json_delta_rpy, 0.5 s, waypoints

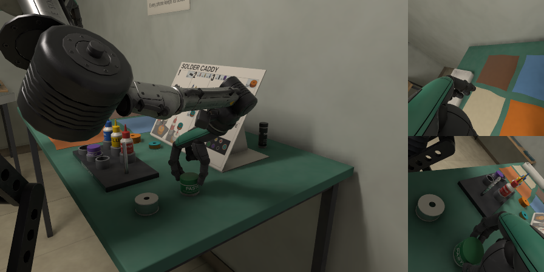R 139 -460 40, 1 0 -100, 49 87 1, 39, tips 15 19 124, 24 73 125, 6 72 125, -10 40 59, -21 39 54. L 596 -20 379, 1 0 -100, -100 0 -1, 96, tips 15 12 123, 21 -106 124, 4 -106 125, -13 -107 122, -28 -104 102. Base. Camera -471 -507 334, 95 2 -30, 3 -100 0

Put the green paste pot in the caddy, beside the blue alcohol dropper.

{"right": {"position": {"x": 1.1, "y": 0.8, "z": 39.9}, "rotation": {"roll": 0.0, "pitch": 0.4, "yaw": 0.0}, "grip": 0.25, "thumb": {"thumb_x": 0.8, "thumb_y": 9.7, "thumb_z": -1.7}, "index": {"index_x": -0.6, "index_y": -5.0, "index_z": -0.9}, "middle": {"middle_x": 0.0, "middle_y": -3.9, "middle_z": -1.5}, "ring": {"ring_x": 0.0, "ring_y": 1.0, "ring_z": -2.8}, "little": {"little_x": 0.0, "little_y": 1.0, "little_z": -1.7}}, "left": {"rotation": {"roll": 0.1, "pitch": 0.3, "yaw": 0.1}}, "base": {"forward": -0.1, "left": -0.1, "turn_left": 0.0}}
